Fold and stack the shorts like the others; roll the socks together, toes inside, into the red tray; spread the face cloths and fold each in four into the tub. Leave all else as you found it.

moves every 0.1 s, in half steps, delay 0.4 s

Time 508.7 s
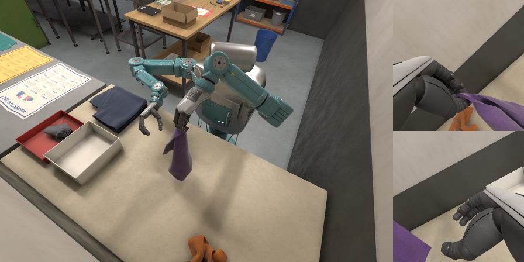C552 R462669384543538418411500454043t515518624i521576625m504577625e423661493 L496618350487597480552524582000t517459623i523445625m505448623e579613369

hold
hold
hold
hold
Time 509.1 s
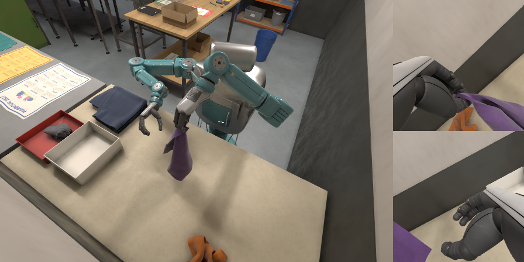C552 R462669384543538418411500454043t515518624i521576625m504577625e423661493 L496618350487597480552524582000t517459623i523445625m505448623e579613369

hold
hold
hold
hold
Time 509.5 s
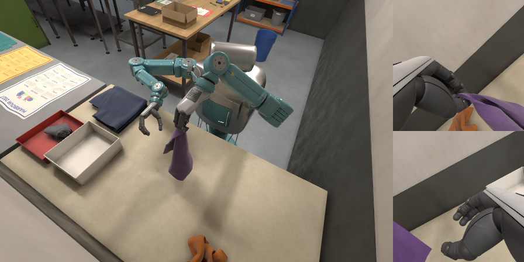C552 R462669384543538418411500454043t515518624i521576625m504577625e423661493 L496618350487597480552524582000t517459623i523445625m505448623e579613369

hold
hold
hold
hold
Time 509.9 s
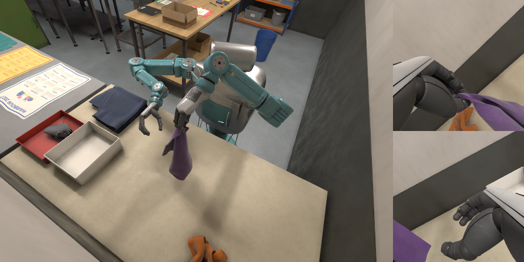C552 R462669384543538418411500454043t515518624i521576625m504577625e423661493 L496618350487597480552524582000t517459623i523445625m505448623e579613369

hold
hold
hold
hold
hold
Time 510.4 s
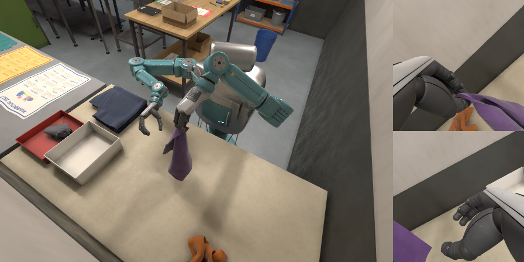C552 R462669384543538418411500454043t515518624i521576625m504577625e423661493 L496618350487597480552524582000t517459623i523445625m505448623e579613369

hold
L500500500500502500500
R501500499500498500500 L499500499500506500500
R504502498500494500500 L497500497500510500500
R505502497499492499500m500499500 L497500497500514500500
R505504497499492499500 L497500497500516500500
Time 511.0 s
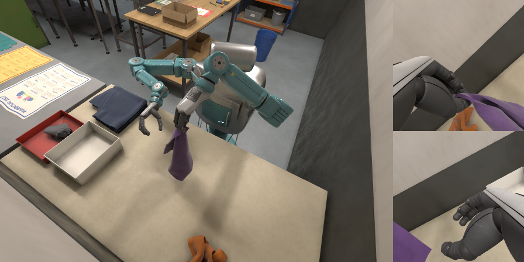C552 R462669384543538418411500454043t515518624i521576625m504577625e423661493 L496618350487597480552524582000t517459623i523445625m505448623e579613369

R507502495500492500500 L496502496500518500500
R507502495500490500500 L496502496500520500500t500481492
R507502495499490499500 L496502496500520500500
R507504495499490499500 L496500496500520500500
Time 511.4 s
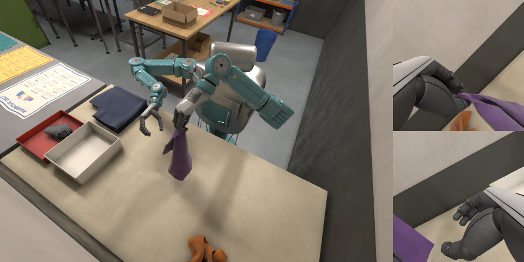C552 R463670383546537419413500450043t515518624i521576625m504576625e423662494 L496618349485597481559524577000t517459623i523445625m505448623e580614368

R508504497500490500500 L494502495500520500500
R508504497500490500500 L494502495501520501500
R507502495500490500500 L496502496501520501500
R507502495499490499500t500504500i500498500m500498500 L496502496500520500500
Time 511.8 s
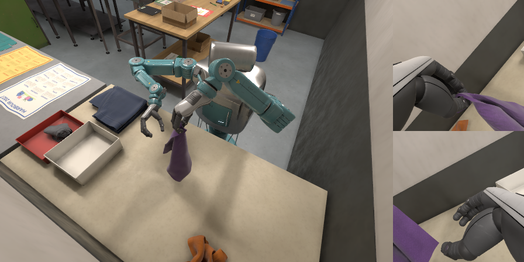C552 R465670382552536423417500444043t515518624i521576625m504576625e423662495 L495618349483597483569524568000t518459623i523444625m505448623e581617366

R507502495499490499500t500501500i500499500m500499500 L496500496500522500500
R507504495500490500500 L494500495500520500500
R507502495500490500500t501500500 L496502496500520500500
R508502494500490500500t500499500 L494502498500520500500
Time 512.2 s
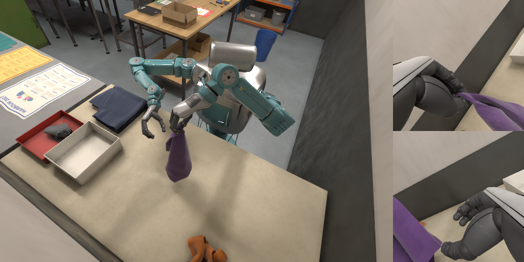C552 R467671382558536427421500438043t515518624i521576625m504576625e423662495 L493619348480597486579524557000t518458623i523444625m505448623e582619364

R510502495500490500500 L494502498500520500500e500506497
R508504497499490499500 L493502496500520500500
R507504495499490499500t500501500 L494500495500520500500
R507504495500490500500t500501500i500499500 L494502495500520500500
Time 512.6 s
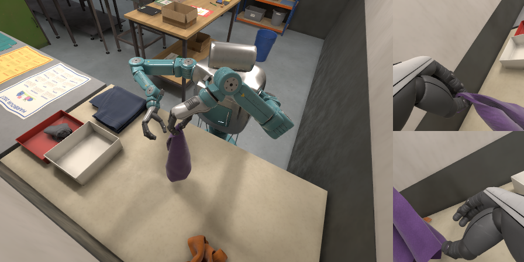C552 R469671381564536432427500432040t515519624i521575625m504575625e423662494 L492619347478597490587524543000t518458623i523444625m505448623e581622362

R507502495500490500500 L496502496500520500500
R507504495500490500500 L496502496500520500500
R510504495500488500500 L496502496500520500500
R508504494500488500500m500499500 L494502495500520500500
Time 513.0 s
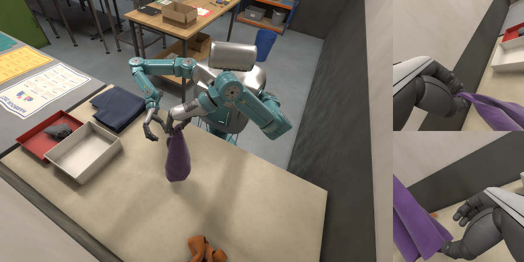C552 R470672380568535436431500427041t515519624i521575625m504575625e423662494 L491619346477597493592524531000t518458623i523444625m505448623e581623362

R507502495499490499500 L494500495500520500500
R507502495499490499500 L494502498500520500500
R508502497500490500500 L494502498500520500500
R507502495500492500500t500504500i500498500m500499500 L496502496500518500500
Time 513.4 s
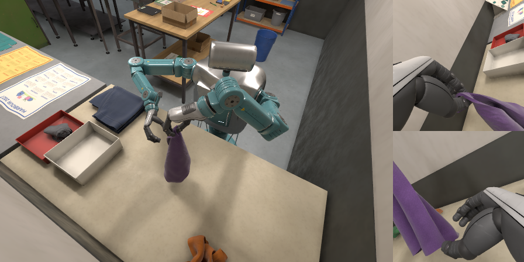C552 R473673379574535442438500421040t515519624i521574625m504574625e423660492 L490620345476597496596524515000t518458623i523444625m505448622e577625362

R505502497500494500500t500501500i500499500 L496500496500516500500
R504502498500494500500 L497500497500510500500
L499500499500506500500
R501500499m500501500
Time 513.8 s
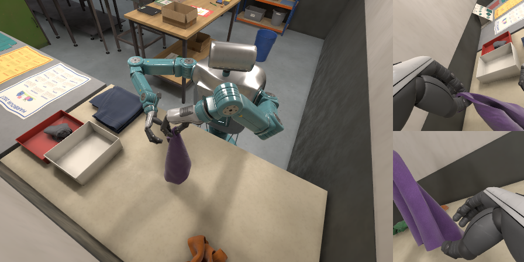C552 R474673378577534447443500418039t515519624i521574625m504574625e423659491 L488620345476597500597524503000t518458623i523444625m505448622e575625363

hold
hold
hold
hold
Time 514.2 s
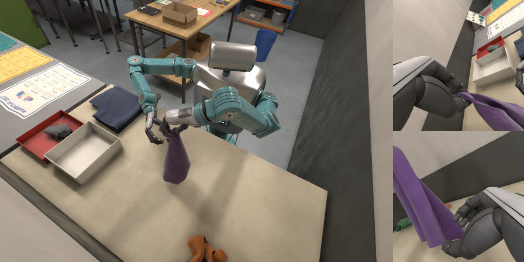C552 R475674378579534449446500416037t515521624i521573625m504573625e423657490 L488620344476597501597524496000t518458623i523444625m505448622e572625364

hold
hold
hold
hold
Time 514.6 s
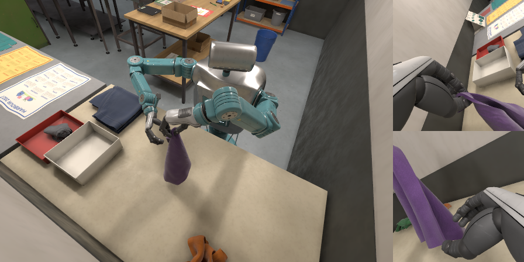C552 R475674378579534449446500416038t515521624i521573625m504574625e423657490 L488620344476597501597524496000t518458623i523444625m505448622e572625364

hold
hold
hold
hold
hold
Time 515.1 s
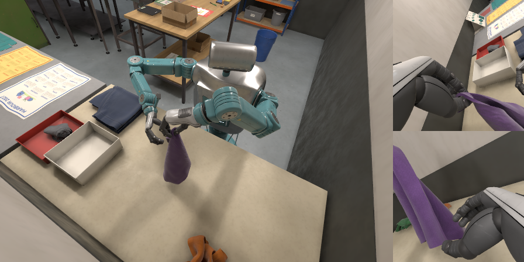C552 R475674378579534449446500416038t515521624i521573625m504574625e423657490 L488620344476597501597524496000t518458623i523444625m505448622e572625364

hold
hold
hold
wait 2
R501502499499500499500
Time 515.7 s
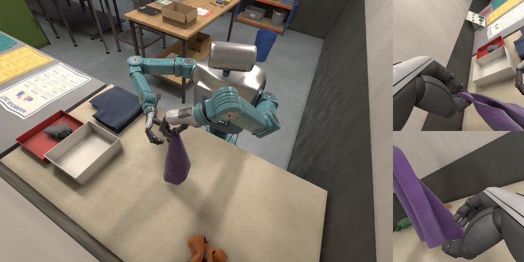C552 R475674378579534449446500416038t515521624i521573625m504574625e423657490 L488620344476597501597524496000t518458623i523444625m505448622e572625364

R502504494t500501500
R506508490500498497500t500500501m500499500
R510508485498498496500t500501500m500499500
R513510482498498496500t499500500
R514512478497498495500t500500499
R516514476497498495500
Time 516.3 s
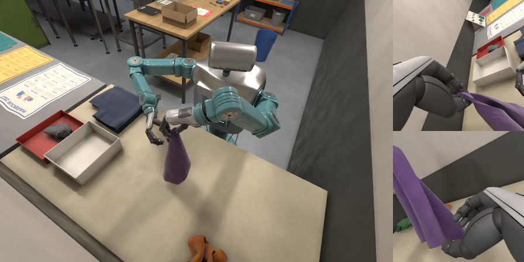C552 R475674377579533449446500416037t515521624i521573625m504574625e423658489 L488620344476597501597524496000t518458623i523444625m505448622e572625364

R519514479497498495500
R519512482496498496500i500499500
R520510483496498496500t500501500m500499500
R523508483t500504500i500497500m500498500e506518476
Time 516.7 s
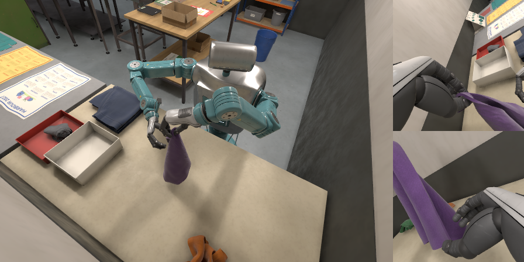C552 R478676373581530450448500415037t515521624i521573625m504573625e424662485 L488620344476597501597524496000t518458623i523444625m505448622e572625364

R523508483t500501500i500499500e506514476
R523510486t500503500i500498500e508516475
R523508486t501508499i500494499m500496499e510522480
R522506487t500501500i500499500m500499500
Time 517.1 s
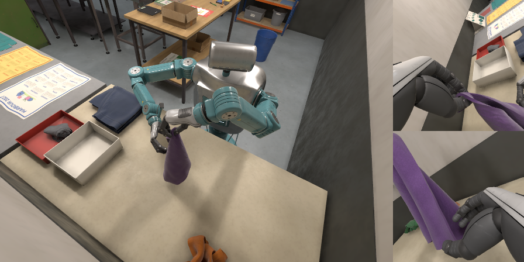C552 R483679369583526451449500414036t515521624i521572625m504572625e425668480 L488620344476597501597524496000t518458623i523444625m505448622e572625364

R521506489t500505499i500496499m500497499
R514504494t499496501i500503501m500502501
R508502497
R504500498
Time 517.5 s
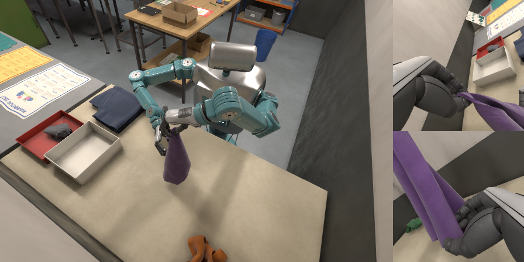C552 R488680366583526451449500414027t516527623i521568625m504569625e426671475 L488620345476597501597524496000t518458623i523444625m505448622e572625364

hold
Rt500499500
Rt500503500i500497500m500496500
Rt500504499i500497499m500498499
